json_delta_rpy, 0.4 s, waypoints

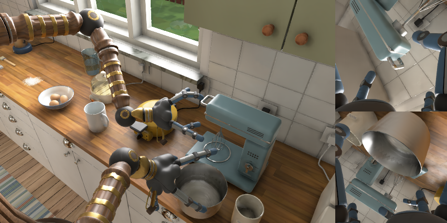R 771 -99 1062, 68 18 -71, -26 97 0, 195, tips 0 -110 179, 146 0 157, 0 109 179, -146 0 157. L 860 155 1152, 100 -3 0, 0 0 -100, 118, tips 0 69 179, 146 0 157, 0 -69 179, -146 0 157. Camera 631 -634 1850, 10 75 -65, 99 -14 0

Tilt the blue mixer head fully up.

{"right": {"position": {"x": -0.2, "y": 0.3, "z": -0.2}, "thumb": {"thumb_x": 0.0, "thumb_y": 0.1, "thumb_z": 0.1}, "index": {"index_x": 0.0, "index_y": 0.0, "index_z": -0.1}, "middle": {"middle_x": 0.0, "middle_y": -0.1, "middle_z": 0.0}}, "left": {"position": {"x": 4.4, "y": 2.0, "z": -0.4}, "rotation": {"roll": 0.0, "pitch": 0.2, "yaw": -0.3}, "thumb": {"thumb_x": 0.0, "thumb_y": -0.2, "thumb_z": 0.0}, "index": {"index_x": -0.2, "index_y": 0.0, "index_z": -0.7}, "middle": {"middle_x": 0.0, "middle_y": 0.2, "middle_z": 0.1}, "ring": {"ring_x": 0.2, "ring_y": 0.0, "ring_z": -0.6}}}
